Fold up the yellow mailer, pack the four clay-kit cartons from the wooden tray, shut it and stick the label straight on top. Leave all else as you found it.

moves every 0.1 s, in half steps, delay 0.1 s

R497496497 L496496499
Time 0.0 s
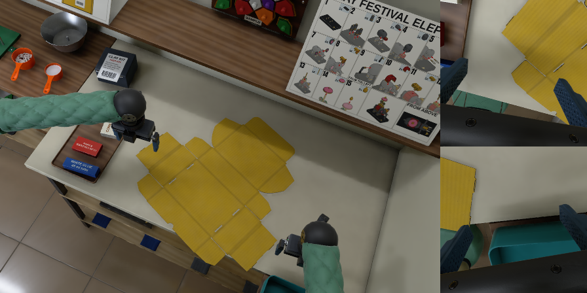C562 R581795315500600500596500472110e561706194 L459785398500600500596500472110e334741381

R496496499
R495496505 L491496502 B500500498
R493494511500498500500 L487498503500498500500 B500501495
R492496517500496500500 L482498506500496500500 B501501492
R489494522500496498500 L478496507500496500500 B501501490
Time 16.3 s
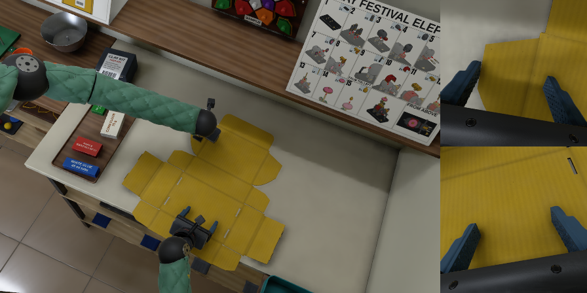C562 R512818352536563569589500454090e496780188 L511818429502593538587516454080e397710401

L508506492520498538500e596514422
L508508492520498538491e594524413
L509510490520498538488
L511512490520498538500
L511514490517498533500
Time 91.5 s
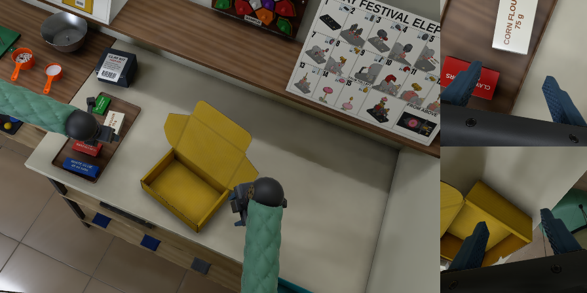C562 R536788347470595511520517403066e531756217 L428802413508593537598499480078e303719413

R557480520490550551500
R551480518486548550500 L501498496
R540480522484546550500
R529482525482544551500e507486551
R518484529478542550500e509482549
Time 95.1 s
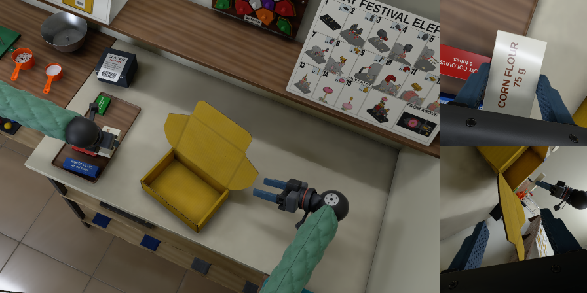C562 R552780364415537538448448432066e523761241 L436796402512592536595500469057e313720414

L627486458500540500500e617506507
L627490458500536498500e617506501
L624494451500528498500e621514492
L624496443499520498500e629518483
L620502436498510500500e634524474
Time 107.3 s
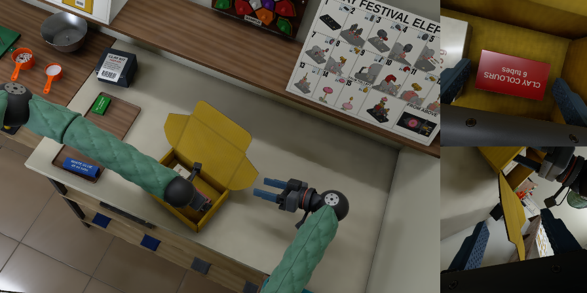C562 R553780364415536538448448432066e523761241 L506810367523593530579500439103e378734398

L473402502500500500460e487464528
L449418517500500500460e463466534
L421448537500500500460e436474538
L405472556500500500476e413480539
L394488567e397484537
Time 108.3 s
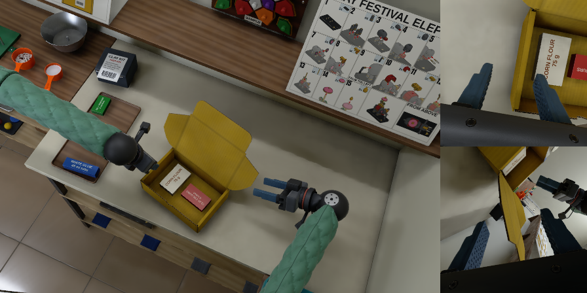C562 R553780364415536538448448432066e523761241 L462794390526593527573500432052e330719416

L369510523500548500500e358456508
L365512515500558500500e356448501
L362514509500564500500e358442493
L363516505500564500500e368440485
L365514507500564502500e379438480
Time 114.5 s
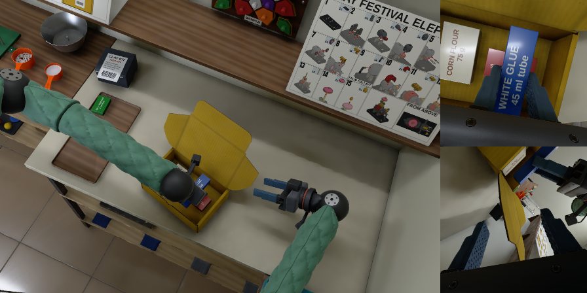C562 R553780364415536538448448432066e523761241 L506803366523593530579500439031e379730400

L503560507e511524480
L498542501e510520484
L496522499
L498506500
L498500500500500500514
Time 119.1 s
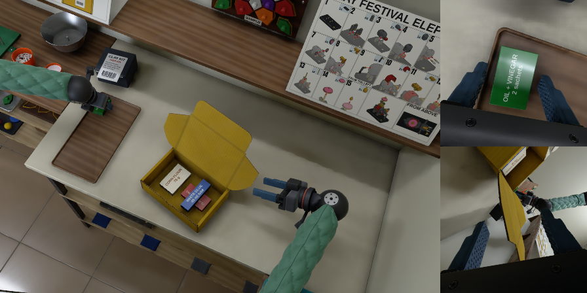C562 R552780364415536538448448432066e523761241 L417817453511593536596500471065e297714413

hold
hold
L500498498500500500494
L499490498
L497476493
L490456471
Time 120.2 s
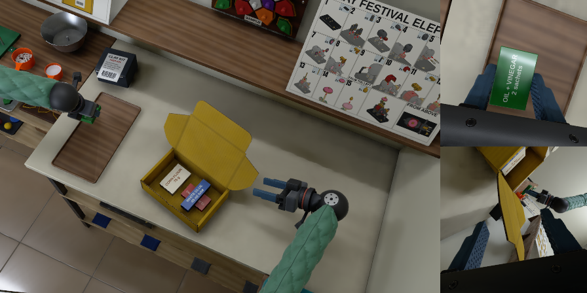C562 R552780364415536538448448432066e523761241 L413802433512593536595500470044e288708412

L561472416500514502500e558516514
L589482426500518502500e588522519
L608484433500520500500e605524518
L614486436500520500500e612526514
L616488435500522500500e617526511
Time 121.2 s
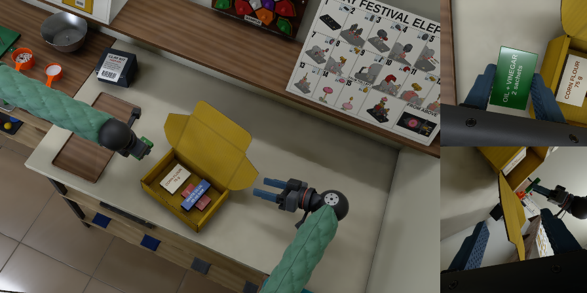C562 R553780364415536538448448432066e523761241 L467794396522593531581500441044e336718416

L608502425500506500500e625528474
L607504422e627528466
L580504439e598522470
L541500466
hold
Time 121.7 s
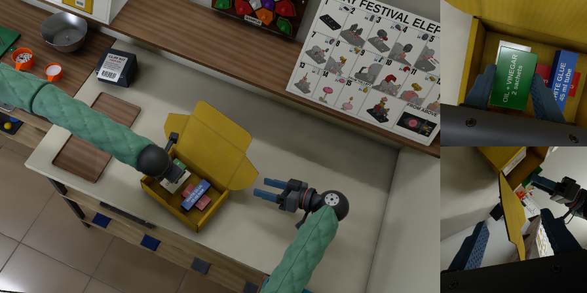C562 R553780364415536538448448432066e523761241 L490796381522593530579501439044e361723410

hold
hold
hold
L498528500
L496558501
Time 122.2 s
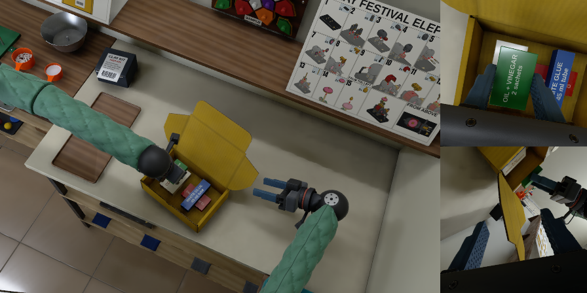C562 R553780364415536538448448432066e523761241 L490798381523593530579500439044e361724410

L493570503
L495554503e506524485
L496536499e509516490
L498520500e510510492
L498508500
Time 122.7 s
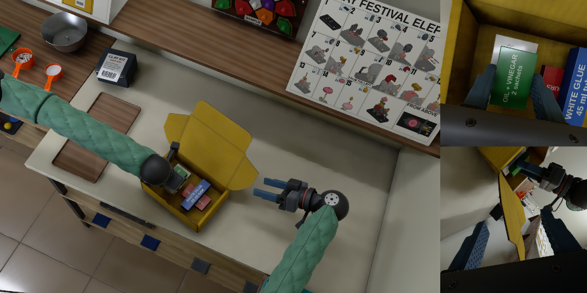C562 R552780364415536538448448432066e523761241 L489811381523593530579500439044e361730407

L498500500500500500514
hold
hold
hold
L496492499
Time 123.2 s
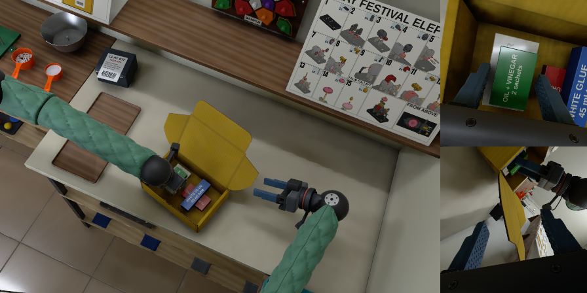C562 R553780364415536538448448432066e523761241 L489812381523593530579500439058e361730407

L495470497
L493448494
L496438489e506478510
L493442486498502500500e506478510
L471442499492508498500e471474520
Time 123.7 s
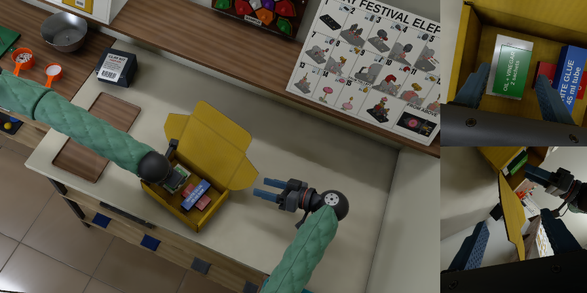C562 R553780364415536538448448432066e523761241 L488801380523593529579500438058e360726409

R493496503 L443444517484514496500e429468531
R463494524502500499500 L416456542477520493500e387466535
R432494546503502497500 L405474554471526491492e368470529
R414496560 L411484563471532485500e364472519
R423496558500502500494 L429486566470536479500
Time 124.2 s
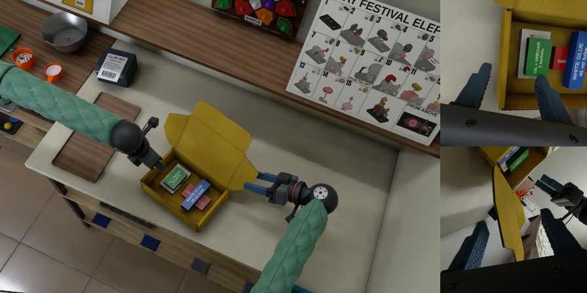C562 R542779372416537539446450432066e519764243 L470791389533594506565482426050e331717416

R435500550 L451486569472540471500
R454500537500500500466 L471482569475542465500
R478502524 L489478565480540462500
R497502514 L497474563482538463500
R507504504500500500477 L507478557484538461500e490550479
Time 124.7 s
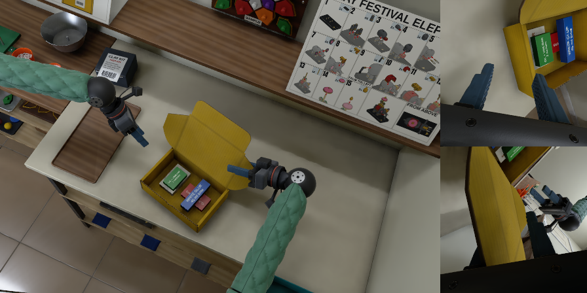C562 R532780381416537539446450432032e515766249 L463787406554579472526452416050e310715415

R510502502 L516482561485540459500e513592462
R510502502502500500488 L527488560485542458500e542618450
R508500502 L543492563488544454500e587610455
L559498563491546453500
L571502558494544455500
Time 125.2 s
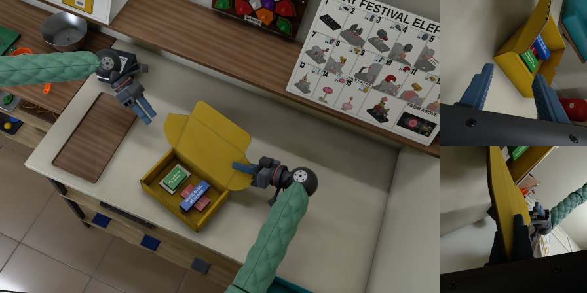C562 R534782382416537539447450432003e516765251 L471784424563551442474443422050e321737406

L576506551496542458500
L558504534499530469500
L530500511500514484500
hold
hold
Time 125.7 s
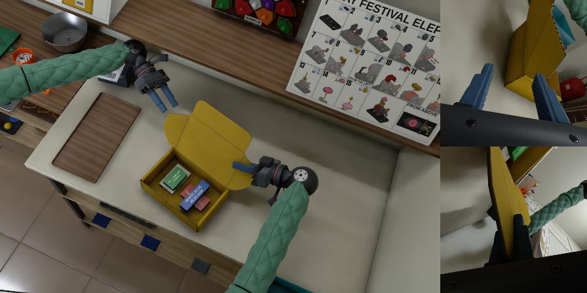C562 R534782382415536539447450432003e516766251 L482786432559536428447450432050e344742403

hold
hold
R500498500
R502498500
L500496498
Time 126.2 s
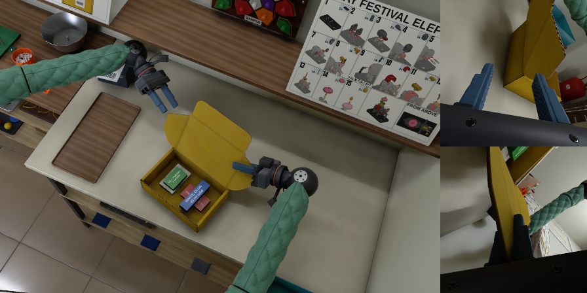C562 R534782382415536539447449432003e516765251 L482786432559536428447450432050e345741403

hold
hold
L503498495
L526498475e542496496
L545496455500500502500
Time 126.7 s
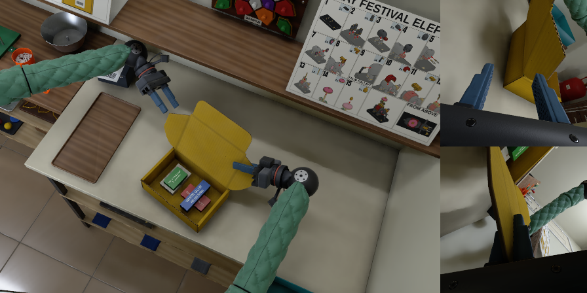C562 R534782382415536539447450432003e516765251 L483786431559536428447450432050e345741403

L534488452
L502484464
L484478465
L483474459
L494476457
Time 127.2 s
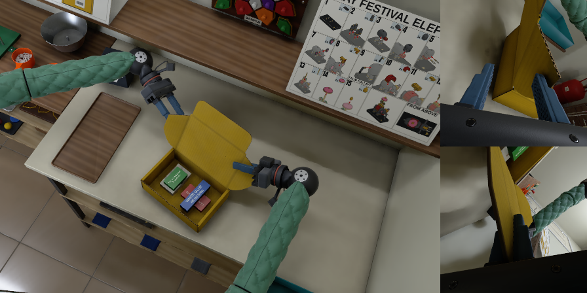C562 R534782382415536539447450432003e516765251 L487782419559537428448449431049e342743402

L505480460
L516484459
L521488462e528502496
L527492465e534500496
L529496472500500500494
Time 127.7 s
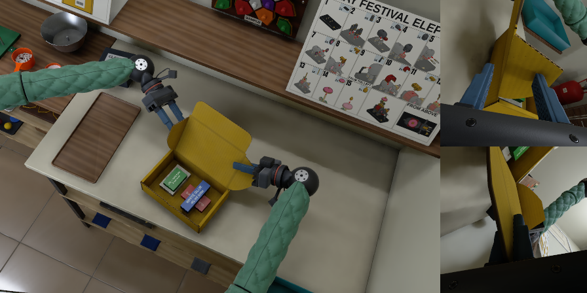C562 R534782382415536539447450431003e516765251 L492779410559537428447449432050e342743402

L530498476
L529500480500500500486
L528502484
L525504489500498500490
L520504494
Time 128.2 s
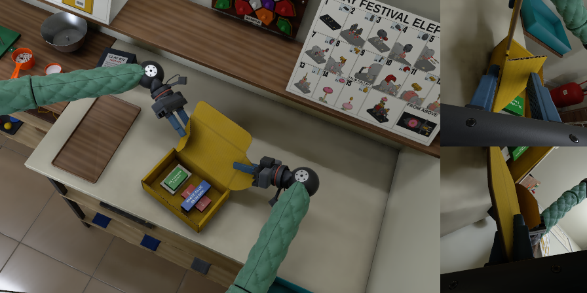C562 R535782382415536539447450432003e516765251 L499780406558537427447449432029e348744400

L517502498500500498491
L512502501
L508500502500500500497
L504500499
hold
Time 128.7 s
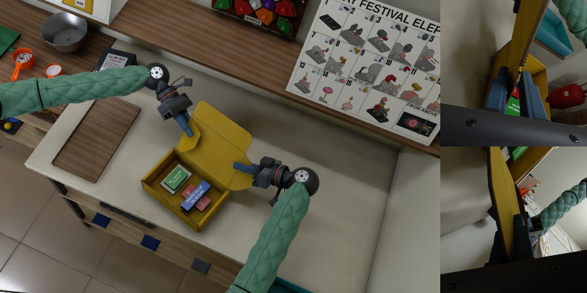C562 R535782382415536539447450432003e516765251 L503781406558536427447449432015e353745399

hold
L498496500500498500485
hold
hold
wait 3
R497494495500500498523
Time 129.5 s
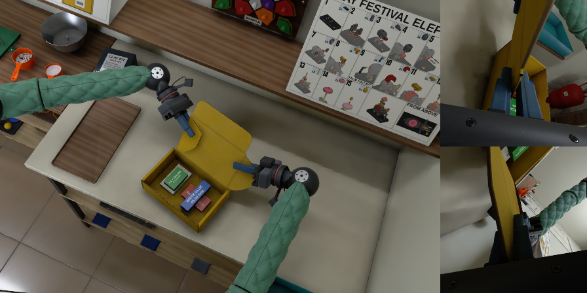C562 R535782382415536539447450432003e516765251 L503782406558536427447449432008e353745399

R501492486503502497540
R523490462502502499540
R549488440500500498525
R570488428 L499496498502500500500
R578496432500500500500
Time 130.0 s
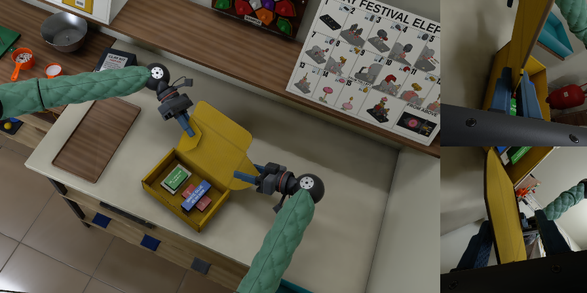C562 R541780374416537540446451432052e520764243 L503781406559536428447449432008e353745399

R578508457 L498498500
R566518491
R548528530
R527530552500500500497
R488518559500500498500
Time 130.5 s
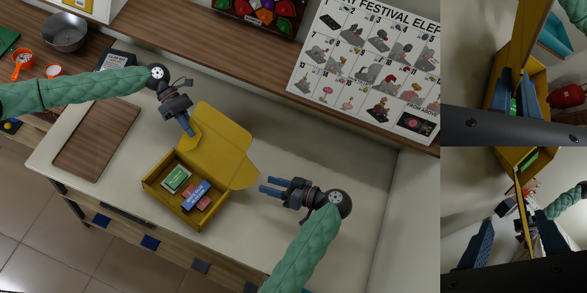C562 R559785371416536540446451432052e524757252 L503781406558536427447450432008e353745399

R456502549
R445484516
R453472481
R458470468500500500500
R456472475
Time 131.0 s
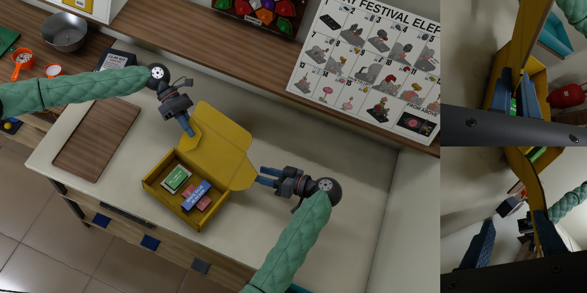C562 R550784375416537540445451432049e521762248 L503781406558536427446450432008e353745399

R456476488
R455480498e495506497
R457484506e494504507
R458488511
R459492517
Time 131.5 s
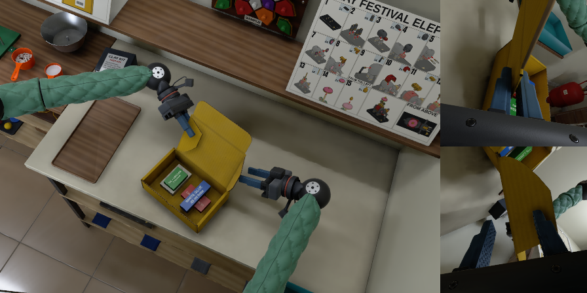C562 R541780374416537540446451432048e519765244 L503781406557536426446450433008e354745399

R462496522500500500495
R467498525
R471500528500500500486
R477502527
R480502524500500500490
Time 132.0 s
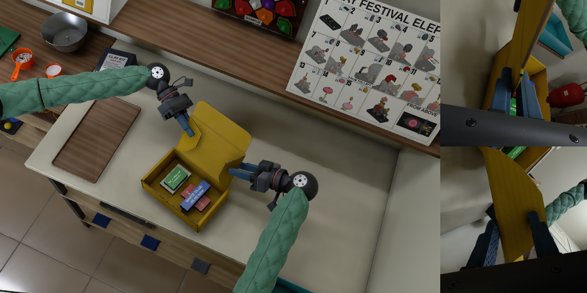C562 R533780379416537540446451432036e516767246 L502782406558536427446450432008e353745399

R487502520
R490500516500500500490
R495502513
R495502511500500500482
R496500507
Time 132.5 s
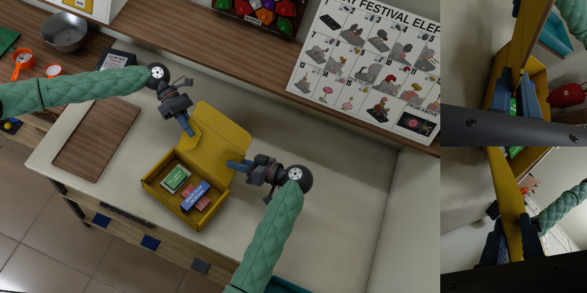C562 R530781384416537539446450432010e515766251 L503781406558536427446450432008e353745399

R493498504
R493496503500502498500
L499496496502498499500
R489494495508502494500 L498492489508498494500
R484490488516502485500 L496488481518500486500e494500501
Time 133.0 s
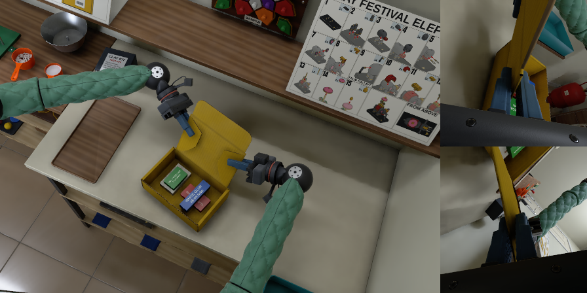C562 R530781385416537539447451431007e514767251 L502781406558537428446451432008e352745399

R474486478531502474500 L489484469533500475500e469506501
R464484469543502465500 L479484458543498465500e444516495
R455488456556502454500 L467488447556498454500e421530486
R448496449566502448500 L459494439566498446500e411538477
R443508445571502443500 L456506434571498441500e406550463
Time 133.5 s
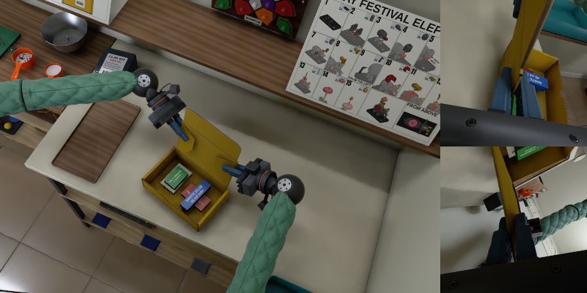C562 R525779378425542552439488422007e511773236 L498779400567542439438487422008e338747399

R445520446573502441500 L456518434572498439500e411558450
R450530451571500445500 L463528440569500442500
R458534461562500453500 L471532450561500449500
R467532474550502462500 L480530462546500460500
R475526484537502474500 L488524473534500469500
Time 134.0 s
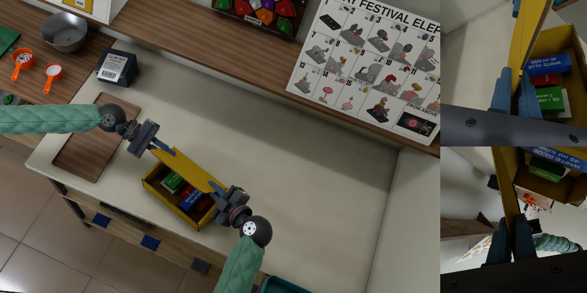C562 R514783364445535576452561437007e492786209 L487784386587535464450562439008e314759388

R485514494522500487500 L496514483519500482500
L503504488
hold
hold
L504498493499500498518
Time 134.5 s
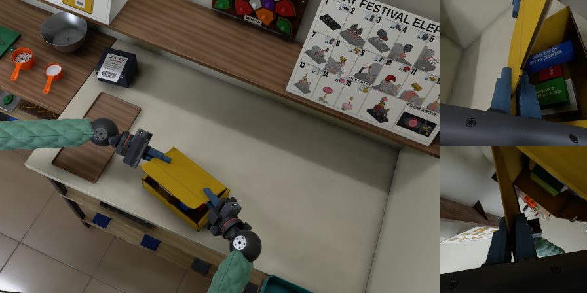C562 R512787361449528581461577449007e484789205 L484787383591528470459577450008e310765381

L501498496
L486498507
L465496525
L442496546e459492499
L427492559500498502534e449480507
